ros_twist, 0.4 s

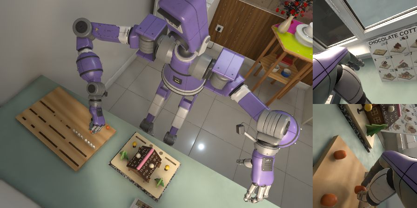R 464 -254 52, 53 -23 -82, 38 92 -1, 3, tips 15 34 124, 16 59 126, 7 45 63, -10 42 56. L 463 399 396, 0 0 -100, -86 -50 0, 96, tips 15 12 123, 21 -106 124, 4 -106 125, -13 -107 122. Base. Camera 802 145 1057, -55 -16 -82, -47 87 14

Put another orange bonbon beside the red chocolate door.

right_twist: {linear: {x: 0.016, y: 0.072, z: 0.139}, angular: {x: 0.01, y: 0.02, z: 0.23}}
right_gripper: {position: 0.000}
right_thumb: {thumb_x: 0.000, thumb_y: 0.000, thumb_z: 0.000}
right_index: {index_x: 0.000, index_y: 0.000, index_z: 0.000}
right_middle: {middle_x: 0.000, middle_y: 0.000, middle_z: 0.000}
right_ring: {ring_x: 0.000, ring_y: 0.000, ring_z: 0.000}
left_twist: {linear: {x: 0.000, y: 0.000, z: 0.000}, angular: {x: 0.00, y: 0.00, z: 0.00}}
left_gripper: {position: 0.096}
left_thumb: {thumb_x: 0.000, thumb_y: 0.000, thumb_z: 0.000}
left_index: {index_x: 0.000, index_y: 0.000, index_z: 0.000}
left_middle: {middle_x: 0.000, middle_y: 0.000, middle_z: 0.000}
left_ring: {ring_x: 0.000, ring_y: 0.000, ring_z: 0.000}
cmd_vel: {linear: {x: 0.000, y: 0.000}, angular: {z: 0.000}}
